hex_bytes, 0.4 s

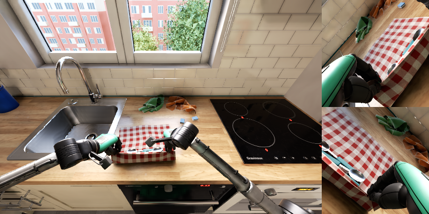R 34 492 300, -1 100 -10, -20 9 98, 0, tips 13 42 125, 22 48 125, 3 51 126, -13 47 122, -28 49 110. L -196 493 286, 4 100 9, -34 10 -93, 0, tips 15 -47 122, 21 -58 125, 4 -54 124, -12 -49 120, -27 -54 110. Base. Head 0 39. Camera 713, 0 64 77, 100 0 0

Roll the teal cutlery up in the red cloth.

7BB92C84B8C87FD804FFE8008008008008008008008008008008008008008008007996E488364180B768FFF7E888184C8087C78218087DC8127FF7EB80F800800800800800800800800
